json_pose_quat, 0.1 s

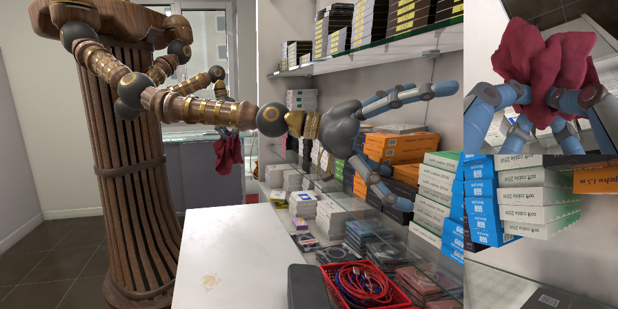R 1147 -90 1168, 95 29 -14, -11 71 70, 195, tips 0 -136 159, 136 0 163, 0 138 162, -138 0 161. L 447 199 1082, 20 5 -98, -92 34 -17, 16, tips 0 18 179, 22 -1 180, 1 -17 180, -19 3 179. Camera 1159 -672 1273, -61 75 -24, 78 62 -4
{"right": {"position": [1.147, -0.090, 1.168], "rotation": [0.561, 0.183, 0.733, 0.338], "gripper": 0.195, "thumb": [0.000, -0.136, 0.159], "index": [0.136, 0.000, 0.163], "middle": [0.000, 0.138, 0.162], "ring": [-0.138, 0.000, 0.161]}, "left": {"position": [0.447, 0.199, 1.082], "rotation": [0.099, -0.571, 0.814, -0.038], "gripper": 0.016, "thumb": [0.000, 0.018, 0.179], "index": [0.022, -0.001, 0.180], "middle": [0.001, -0.017, 0.180], "ring": [-0.019, 0.003, 0.179]}}

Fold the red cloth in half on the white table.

{"right": {"position": [1.144, -0.084, 1.167], "rotation": [0.563, 0.184, 0.733, 0.335], "thumb": [0.000, -0.137, 0.158], "index": [0.139, 0.000, 0.161], "middle": [0.000, 0.138, 0.161], "ring": [-0.139, 0.000, 0.161]}, "left": {"position": [0.448, 0.200, 1.081], "rotation": [0.098, -0.571, 0.814, -0.038], "gripper": 0.001, "thumb": [0.000, 0.013, 0.177], "index": [0.014, 0.000, 0.176], "middle": [0.000, -0.008, 0.175], "ring": [-0.012, 0.000, 0.176]}}
